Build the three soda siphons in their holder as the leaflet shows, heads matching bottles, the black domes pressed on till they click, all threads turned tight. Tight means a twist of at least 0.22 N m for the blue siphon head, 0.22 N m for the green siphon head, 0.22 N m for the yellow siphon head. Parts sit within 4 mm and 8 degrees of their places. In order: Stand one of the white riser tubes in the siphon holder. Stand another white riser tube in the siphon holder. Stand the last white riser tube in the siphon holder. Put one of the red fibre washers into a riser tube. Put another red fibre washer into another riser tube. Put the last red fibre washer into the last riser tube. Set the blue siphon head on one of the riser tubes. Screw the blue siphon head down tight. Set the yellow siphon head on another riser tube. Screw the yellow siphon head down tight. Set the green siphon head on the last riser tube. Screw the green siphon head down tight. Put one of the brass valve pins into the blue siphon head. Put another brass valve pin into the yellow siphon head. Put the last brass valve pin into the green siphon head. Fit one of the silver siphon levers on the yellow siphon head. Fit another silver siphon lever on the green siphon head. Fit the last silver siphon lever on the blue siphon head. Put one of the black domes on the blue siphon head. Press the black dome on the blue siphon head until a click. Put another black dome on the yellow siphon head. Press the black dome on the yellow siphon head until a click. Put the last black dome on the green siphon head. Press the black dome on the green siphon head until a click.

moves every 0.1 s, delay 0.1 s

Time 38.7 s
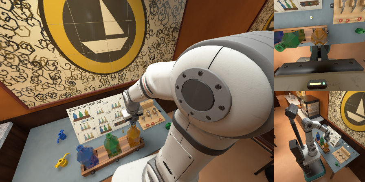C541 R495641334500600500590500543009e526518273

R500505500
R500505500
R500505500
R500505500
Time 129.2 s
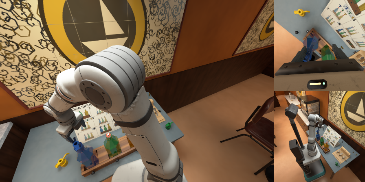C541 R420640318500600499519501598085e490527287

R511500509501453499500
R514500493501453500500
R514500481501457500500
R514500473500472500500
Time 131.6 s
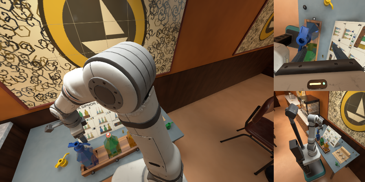C541 R427640313499600500440500580085e495525286

R493500469
R481501474
R474501481
R469500492
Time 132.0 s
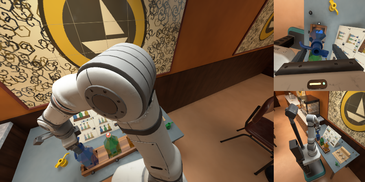C541 R423641302500600500439500580085e494524281

R468500503
R472500514
R478500523
R487500529
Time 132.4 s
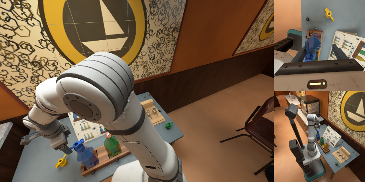C541 R411641304500600500439501580085e485528283

R497500532
R509500531
R519500526
R527500517
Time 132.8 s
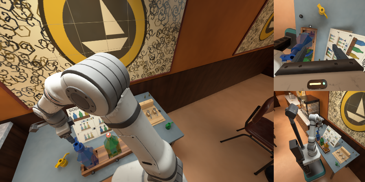C541 R411641317500600499440501580085e483530288

R531500508
R531500496
R529500486
R522500477
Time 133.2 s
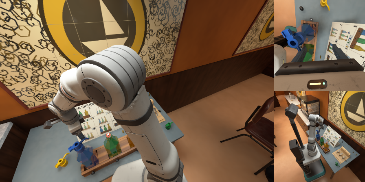C541 R423641318500600499440500580085e490527288

R513500471
R501501468
R491501469
R483500475
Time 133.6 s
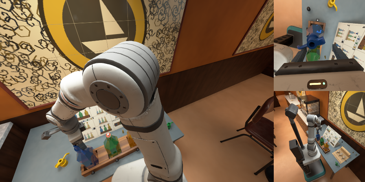C541 R427641307500600500440500580085e496524283

R478500482
R479500490
R485500496
R499500500
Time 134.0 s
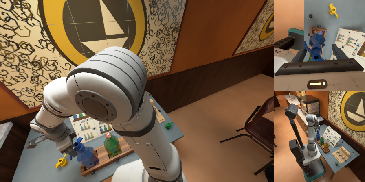C541 R420641300500600500439500580085e491526281

R513500501
R519500502
R517499502500500500460
R510500501500500500460
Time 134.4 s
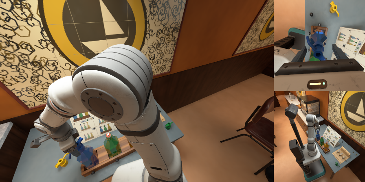C541 R423641300500600500439500580085e493525281

R504500500500500500460
R500499500500500500460
R500500500500500500460
R500500500500500500460
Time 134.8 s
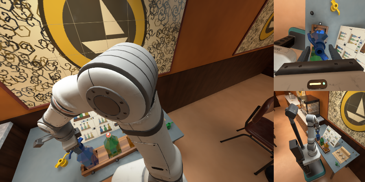C541 R425641301500600500440500580056e495524281

R500500500500500500463
hold
hold
hold
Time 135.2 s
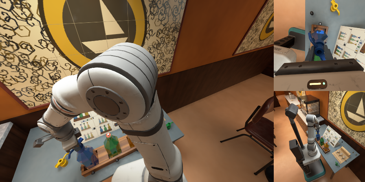C541 R425641301500600499440500580027e495524281

hold
hold
R501500501501513500500
R501500501500525500500
R501500500500531500500
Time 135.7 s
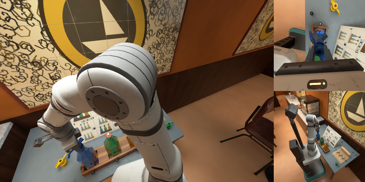C541 R425641301500600499445500583027e495524281

R501500500500531500500
R501500500500524500500
R501500500500516500500
R501500500500510500500
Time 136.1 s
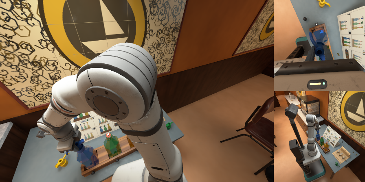C541 R425641301500600500482500598027e495524281

R501500500500507500500
hold
hold
R501500499500502500515
